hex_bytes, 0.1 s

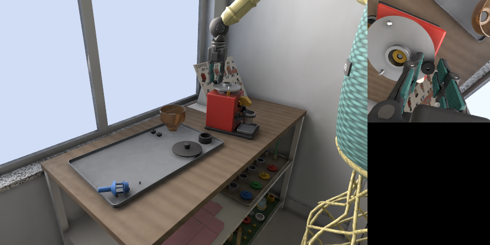R 158 301 1163, 0 100 0, -91 0 41, 29. Base. Camera 1327, 0 42 91, 100 -1 0

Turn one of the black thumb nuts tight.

800800800800800800BE0800800800
